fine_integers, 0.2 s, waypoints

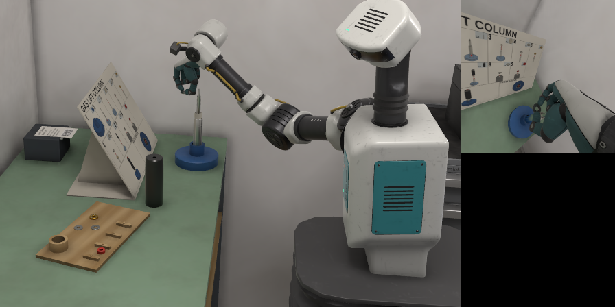R 488 -635 1046, -1 -1 -100, 61 -79 1, 8, tips 18 31 106, 18 62 107, 6 45 62, -10 43 56, -22 42 51. Base. Camera 282 1217 1692, 3 -91 -41, -100 -6 5
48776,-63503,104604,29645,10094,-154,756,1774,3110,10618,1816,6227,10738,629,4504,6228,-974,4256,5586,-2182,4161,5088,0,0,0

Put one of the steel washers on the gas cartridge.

46254,-68206,105586,29624,10454,-19,0,1813,3510,10346,1899,5662,10476,628,4507,6220,-1004,4202,5636,-2131,4113,5129,3,-1,-1
